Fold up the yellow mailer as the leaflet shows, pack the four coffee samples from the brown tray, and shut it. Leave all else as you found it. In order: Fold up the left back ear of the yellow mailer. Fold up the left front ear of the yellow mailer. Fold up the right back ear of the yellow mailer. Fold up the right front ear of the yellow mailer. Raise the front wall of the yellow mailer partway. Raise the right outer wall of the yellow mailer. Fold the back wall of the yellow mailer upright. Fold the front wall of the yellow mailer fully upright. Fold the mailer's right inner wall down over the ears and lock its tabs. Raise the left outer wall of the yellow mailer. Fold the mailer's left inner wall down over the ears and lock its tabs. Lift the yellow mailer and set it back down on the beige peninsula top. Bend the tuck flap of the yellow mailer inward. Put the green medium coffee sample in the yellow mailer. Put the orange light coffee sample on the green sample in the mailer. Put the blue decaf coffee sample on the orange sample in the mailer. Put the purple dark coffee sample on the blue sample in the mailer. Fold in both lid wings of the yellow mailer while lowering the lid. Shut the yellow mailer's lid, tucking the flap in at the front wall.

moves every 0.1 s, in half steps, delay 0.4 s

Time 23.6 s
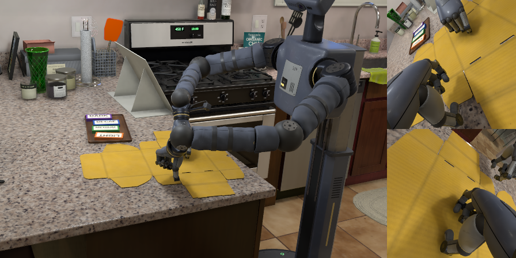C520 R503684668499600502515503401021t516521605i517571605m506543572r490540565l479539558e513622767 L493676611496599510532510406027t516482606i516424607m506456575r490460566l478461560e576627585

L494516506
L493506507
L493504514
L490504518
L493504514t501500500
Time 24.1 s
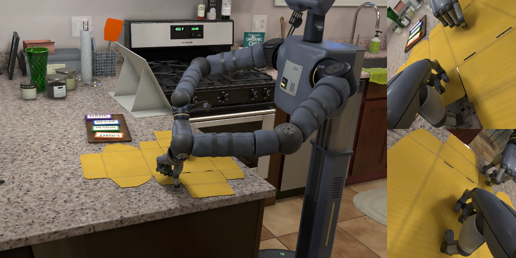C520 R503684668499600499515500401023t516521605i517573606m506543573r490540565l479539558e514623768 L493683612496599510532510406027t516482606i516424607m506456575r490460566l478461560e576630587

R499524506499500498500
hold
Lt501498499
L495502510t501497499
L493482512
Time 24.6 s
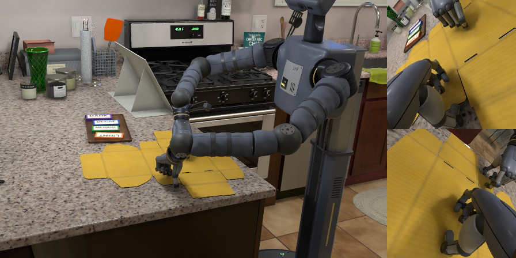C520 R503684668499600500515500401023t515520605i517573606m506543573r490540565l479539558e513623768 L492683614496600509532510406029t516484607i516424607m506456575r490460566l478461560e576630588

L493460514t501496499
L491452523
L490458528t500495498
L487464535t500495497
L484470541t500495497e488484503
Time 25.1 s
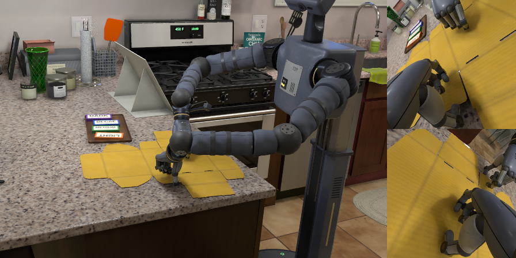C520 R503684668499600500515500401023t516520605i517574606m506543573r490540565l479539558e514623768 L492681614496600509532510406030t516485608i516424607m506456575r490460566l478461560e576630587

L482478550
L481486555t500497499
L480498556
L478506555t501501500
L480518554t501503501
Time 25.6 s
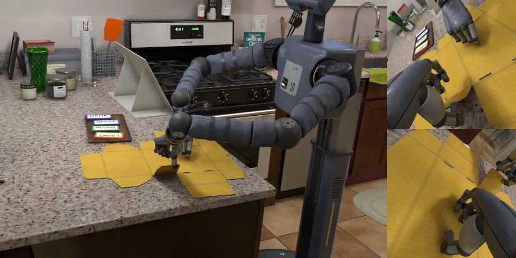C520 R503684668499600499515500401023t515520605i517574606m506543573r490540565l479539558e514623768 L490669621496600509533510406026t516481606i516424607m506456575r490460566l478461560e574625586

L481528551t500504501
L482538545t500505502
L483544540t500504501
L486546533t500503501
L489544524
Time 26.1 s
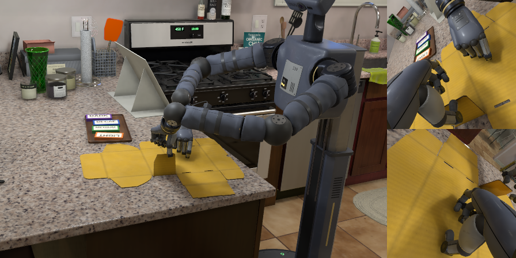C520 R503684668499600499515499401023t515521605i517574606m506543573r490540565l479539558e514623768 L486667636496599509532510406023t516478605i516424607m506456575r490460566l478461560e569625592

L494508506e498498501
L500468488e502480482
L504450473
L508452464t500499499
L509454458
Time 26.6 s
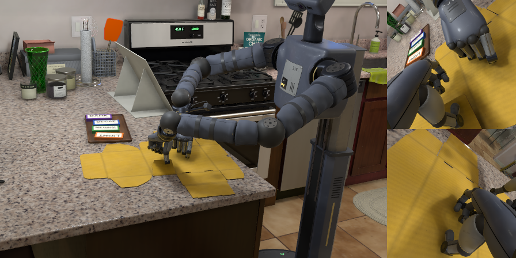C520 R503684668499600499515499401023t515521605i517574606m506543573r490540565l479539558e514623768 L483678645497599509532510406029t516484607i516424607m506456575r490460566l478461560e565630599

L516460459
L552478459
L589498461
L608512465e599506428
L608516472
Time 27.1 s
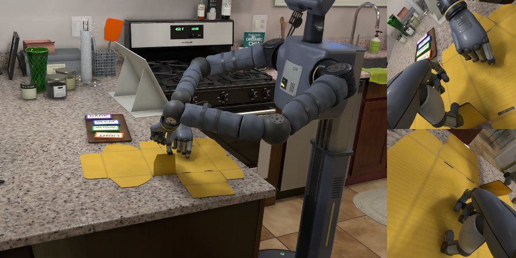C520 R503684668499600499515499401023t515520605i517574606m506543573r490540565l479539558e514623768 L486664636496599509532510406028t516483607i516424607m506456575r490460566l478461560e568624592

L609520481
L612526489
L619538496
L621548502
L596554504
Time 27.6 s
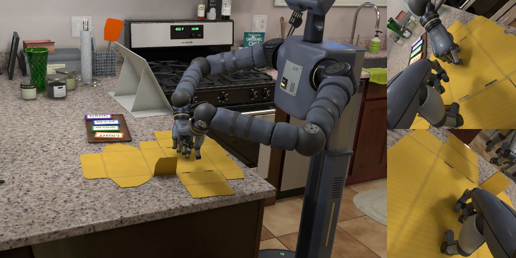C520 R503684668499600499515499401023t515520605i517574606m506543573r490540565l479539558e514623768 L512664627495599509532510406028t516483606i516424607m506456575r490460566l478461560e590625576

L563556504
L527556504
L502550506e499510503
L493532507
L492512505
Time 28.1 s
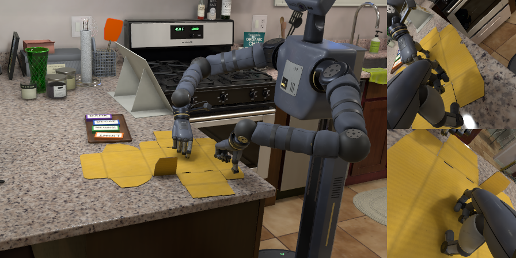C520 R503684668499600499515499401023t515520605i517574606m506543573r490540565l479539558e514623768 L542676627496599509532510406028t516483606i516424607m506456575r490460566l478461560e618624566

L492504513
L490504521
L491504515
hold
Lt499497499
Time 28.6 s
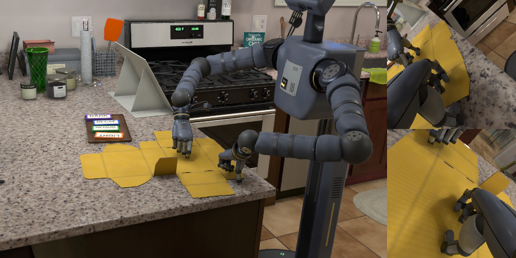C520 R503684668499600499515499401023t515520605i517574606m506543573r490540565l479539558e514623768 L544683628496599509532510406028t516483606i516424607m506456575r490460566l478461560e621625567

L494506509
L494502509
L493482512t499496499
L491460515
L489452519t499495498
L488456525
L485464531t498494497
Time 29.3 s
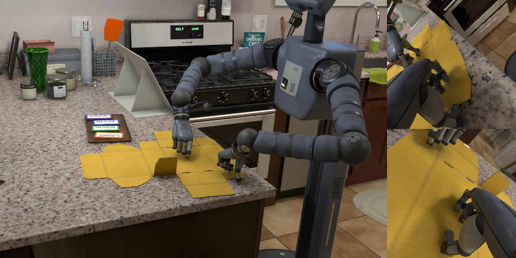C520 R503684668499600499515500401024t515520605i517574606m506543573r490540565l479539558e514623768 L544683630496600509532510406030t516485607i516424607m506456575r490460566l478461560e619626567

L483468540
L481474548
L478484555t498496498
L477496556t498498499
L476506554t498500500
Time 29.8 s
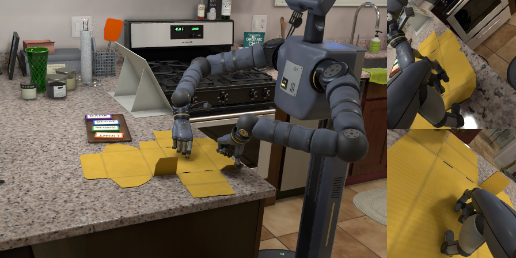C520 R503684668499600500515500401024t515520605i517574606m506543573r490540565l479539558e514623768 L543671634496600509533510406028t517483607i516424607m506456575r490460566l478461560e617624566

L476518551t499502501
L477526549t499504501
L480534546t500505501e467522522
L484538541t500504501e473520520
L486544533t500503501
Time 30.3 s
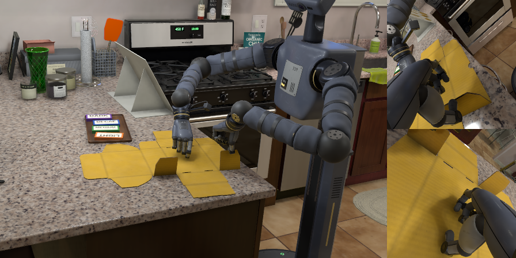C520 R503684668499600499515499401024t515520605i517575606m506543573r490540565l479539558e514623768 L539666649496600509532510406022t515477604i516424607m506456575r490460566l478461560e606627570

L489542524t500502501
L494508506
R499522506501500497500 L498466487t501501500
R500506507503500498500 L503450472
R498484511506500498500 L508450464
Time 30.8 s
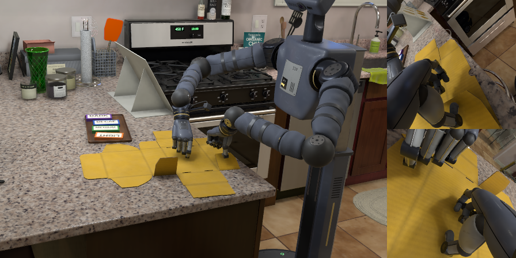C520 R503684668499600499515499401024t515520605i517574606m506543573r490540565l479539558e514623768 L535677660497599509532510406028t515483606i516424607m506456575r490460566l478461560e598633576

R478458521504500499500 L511452462t501500500
R455440534i500501501m500500501r500500501l500500501 L505458463499500498500t500499500
R439458545497498499500t500499500 L463482476493494497500
R454486532496496498500m500500501 L451500491493494497500
L474506500
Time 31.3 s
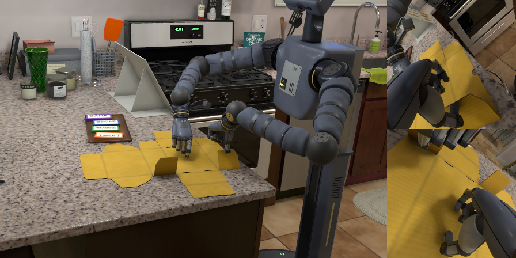C520 R502681670500600503515503401026t516518606i516576607m506543573r490540565l479539558e513622768 L536667654496599510532510406029t516484607i516424607m506456575r490460566l478461560e600630573

hold
hold
L504500499
hold
hold
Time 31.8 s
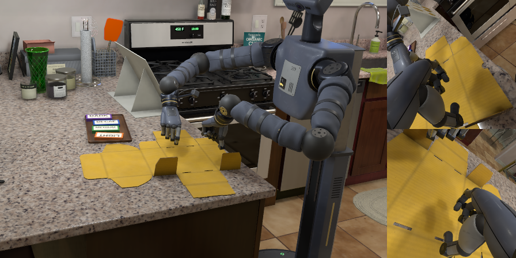C520 R492675677500600501517501401028t516517606i516577608m506543574r490540566l479539559e514618773 L530664650498600506535507406028t516483607i516424607m506456575r490460566l478461560e597627573

R443504537493494497500 L439524502490492495500
R394508572486488497500 L387548502482484490500
R382518582483488497500 L391572509486488493500
R402524569486490497500 L427586512
R448514537 L467574505
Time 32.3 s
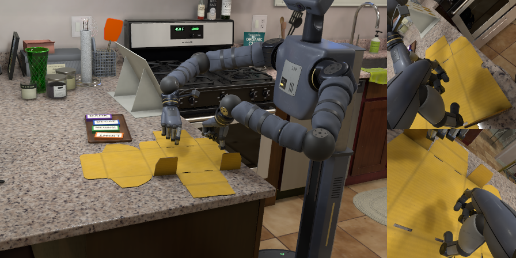C520 R491674677500600500518500402028t516517606i516577608m506543574r490540566l479539559e514618773 L529664650498600505536506407028t516483607i516424607m506456575r490460566l478461560e597627573

L495552496499500503500
L504534495
L503528498
R497504502500500500500 L502528499i500500502
hold
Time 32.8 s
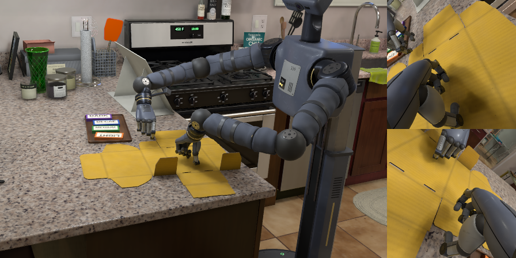C520 R467678694504599490525489404028t516517606i516577608m506543574r490540566l479539559e515623773 L508683651503600497542496409028t516483607i516424607m506456575r490460566l478461560e581634586

L503530498i500500503
hold
hold
R494502499 Lt501501500i499500504
R495514496 L503528498501500497500
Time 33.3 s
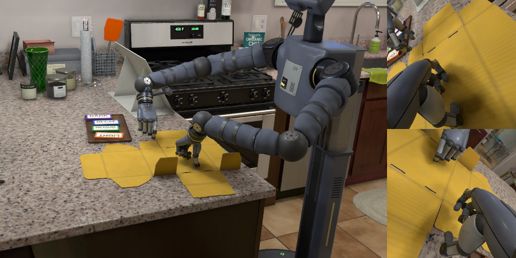C520 R469678694503599490526489404028t516517606i516577608m506543574r490540566l479539559e515623773 L508684651501600497542497409028t516483606i516423606m506456575r490460566l478461560e581635586

R496538493 L504526495504500499500
R496542493500498500500 L504526495506500501500i499499504
R497522495 L504526495
R500506488e497494495 Li499498503
R502506482
R503506479 L502526496
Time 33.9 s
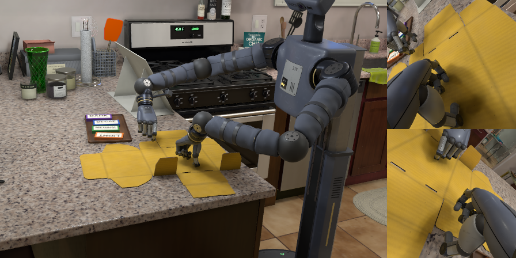C520 R469681693503599490526489404028t516517606i516577608m506543574r490540566l479539559e515625771 L508683651500600499542499409028t516483606i516424607m506456575r490460566l478461560e582635586

Lt502500500
R501506490
hold
R501506490 Li499497503
R502494489t500503500
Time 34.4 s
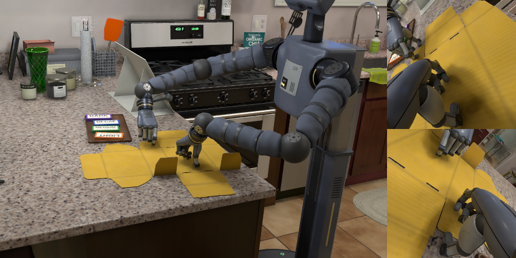C520 R469683691502599490526490404029t516516607i516577608m506543574r490540566l479539559e515625770 L508683651498600501542501409028t515483606i516424608m506456575r490460566l478461560e583636585

R501470487t500503499
R502454484
R505454478t500504498 Lt502501500i499496502
R508462468t500504498
R509468463t500504498
R513472454t500504498
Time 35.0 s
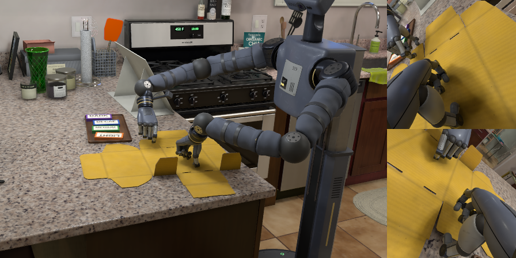C520 R469679690502599490526490404030t516515608i516577608m506543574r490540566l479539559e515624770 L508683651498600501542501409027t516482606i516424608m506456575r490460566l478461560e583636585

R515480447
R516492444e491490472 Li499496503
R515502442 Lt502502501
R515514442501500497500
R514524445t500498501
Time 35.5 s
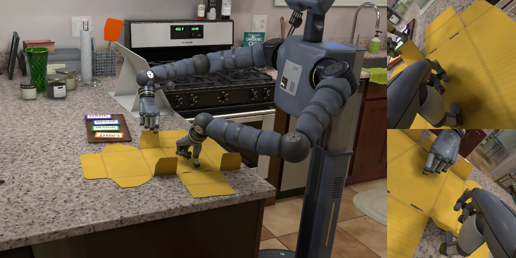C520 R471668683502599490526490404026t516519606i516577608m506543574r490540566l479539559e513620769 L508683651498600500542501409027t516482606i516424607m506456575r490460566l478461560e583636585

R512536449t500496502
R509544456t500495502
R508546461t500496501 Lt502503501
R506550470
R502526482 Li498496503
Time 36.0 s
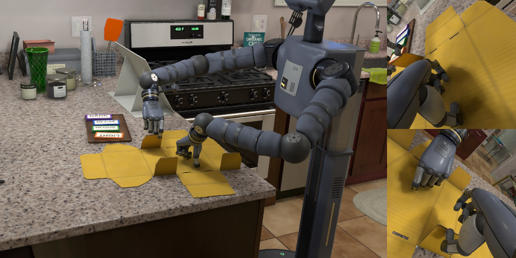C520 R476668668502600490526490404024t516521605i516577608m506543574r490540566l479539559e511618759 L508683651498600501542501409027t516482606i516423607m506456575r490460566l478461560e583636585

R496484501
R490456518e492472524 Lt502503500
R486450530
R484452537
R485456539t500501500 Li498495502
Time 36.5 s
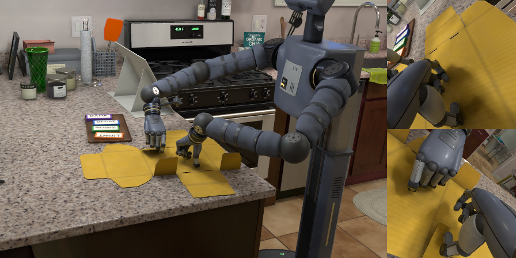C520 R479677661503599490526490404029t516516607i516577608m506543574r490540566l479539559e512624751 L508683651499600501542501409027t516482607i516424608m506456575r490460566l478461560e583636585

R502468551
R535490575 Lt502503500
R561508589e527500614
R571512590e536496613 Lt502504501
R577518581e542500601 Li498495503
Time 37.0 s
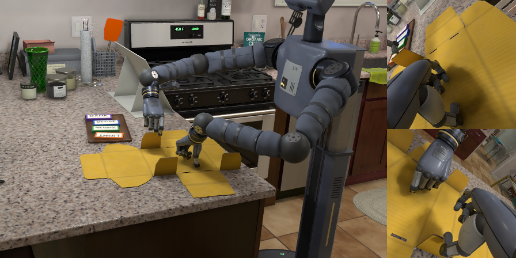C520 R476663670502599490526490404028t516517607i516577608m506543574r490540566l479539559e511617759 L508683651498600501542501409027t516482606i516424607m506456575r490460566l478461560e583636586

R586522573e548498595
R594532570e555498591 Lt502504501
R599542571e562498588
R591552562e557496573
R568554542e542502546
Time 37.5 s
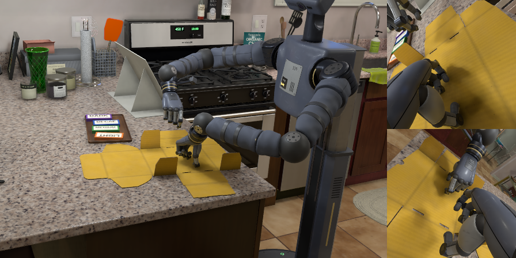C520 R495665693502599490526490404028t516517607i516577608m506543574r490540566l479539559e519617788 L508683651499600500542501409027t516482606i516424607m506456575r490460566l478461560e583636585

R539556520
R514554503
R501542494 Lt502505500
R497520492
R500506488 Li498494502
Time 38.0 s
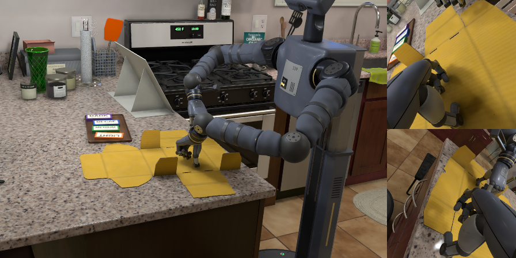C520 R519677709502599490526489404028t516517607i516577608m506543574r490540566l479539559e534616808 L508683651498600500542501409027t516482607i516424608m506456575r490460566l478461560e582636586

R503506479
R502506477
hold
R501506490t499502499
Rt499503499
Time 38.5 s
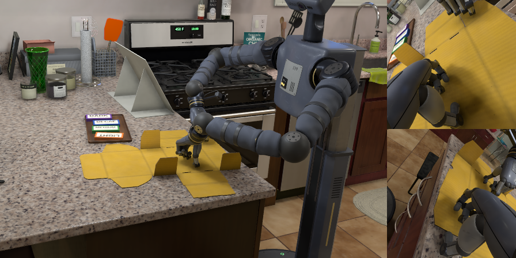C520 R520683708502599490526490404028t516517607i516577608m506543574r490540566l479539559e534619807 L508683651498600500542501409028t516483607i516424608m506456575r490460566l478461560e582635586

hold
R500494488
R501470487t499504499
R502454482t499504498
R504454476
R505460471t499505497 Lt501503500
R506464462
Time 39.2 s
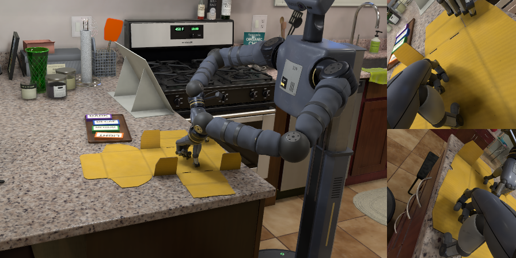C520 R520683707502600491526490404030t516515608i516577608m506543574r490540566l479539559e533620806 L508683651499600500542501409028t516483607i516423608m506456575r490460566l478461560e582635586

R511470455t498505498
R513478446t498504498e471498466 Li499496502
R514488441
R513500439 Lt502502500
R512512442t499498501
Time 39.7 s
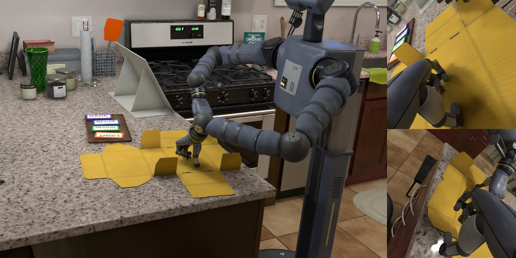C520 R522671702502600490526490404028t517517606i516577608m506543574r490540566l479539559e531617805 L508683651498600500542501409029t516484607i516423608m506456575r490460566l478461560e582635586

R510522446
R510534450t499495502
R510540453t499495502 Li499498502
R508542461t500496501
R506546470
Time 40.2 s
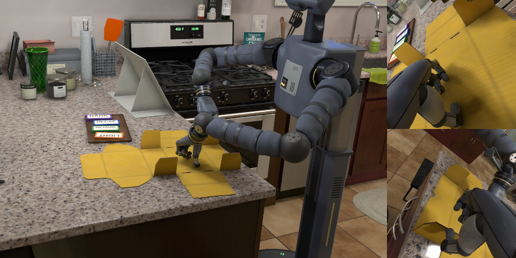C520 R527666688502600490526490404022t516523604i516577608m506543574r490540566l479539559e523618794 L508683651498600500543501410029t516483606i516422607m506456575r490460566l478461560e583636586

R502526482 Lt501503501i499499503
R496484501
R490456518e497468521
R486450530 Li499499502
R485452536t501500500 Lt501501500
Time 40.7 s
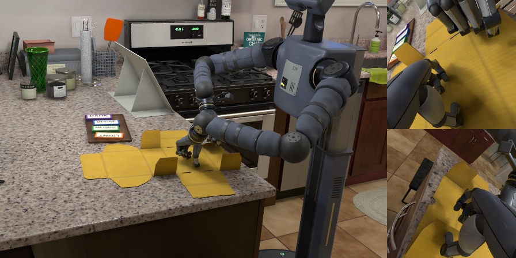C520 R530677677503599490526490404029t515516607i516577608m506543574r490540566l479539559e520625783 L508683651498600500542501409029t516483606i516422607m506456575r490460566l478461560e583635585

R484454537t501501500
R513468542497498502500
R564490547494494509500
R577514541492494510500
R545532521493496507500
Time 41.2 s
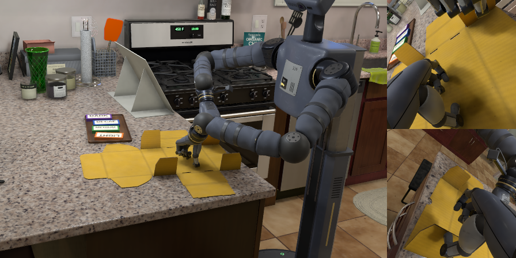C520 R528667683503599490526489404029t515516607i516577608m506543574r490540566l479539559e520619789 L508683651498600501542501409029t516484607i516423608m506456575r490460566l478461560e582636586

R510548505 Lt501501500i499499501
R496558498500498500500
R487552494
R473534491 Li500500501
R465506487
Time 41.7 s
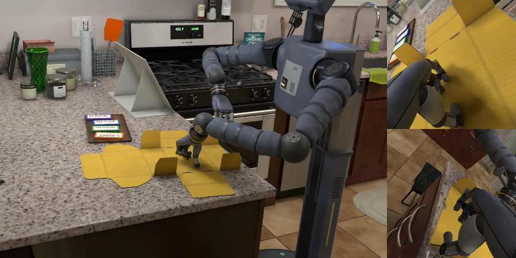C520 R540666693496599484530486406028t516517607i516577608m506543574r490540566l479539559e528618801 L508683651498600501543501409029t516483607i516423608m506456575r490460566l478461560e583636585

R464476485 Li500501502
R458460480t496501500e480476484
R452458478t495501500
R447464477t494501500
R441472476 Li500501502
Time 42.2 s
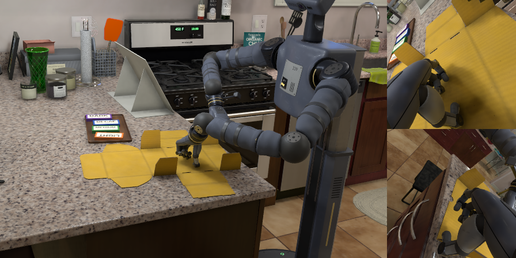C520 R537675691497599484531486406028t520517607i516577608m506543574r490540566l479539559e528622799 L508683651498600500543501410029t516483606i516422607m506456575r490460566l478461560e583636585

R436484475t493500500
R433496474t492500500 L506526498499500496500
R433508477t491499500
R435520481t492499500 Li500501501
R461516487
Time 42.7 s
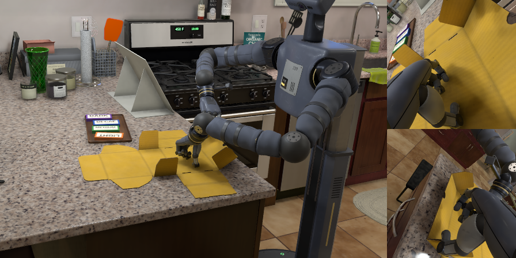C520 R526665687496599484530486406027t521518606i516577608m506543574r490540566l479539559e523617795 L508683651498600500543501410028t516483606i516423608m506456575r490460566l478461560e582636586

R503496501
R535470513t500499500 Lt502501501
R550444518t501499500
R531448525501500497500t504499501e509470528 Li500502502
R490482540504502495500t505500501e515478533
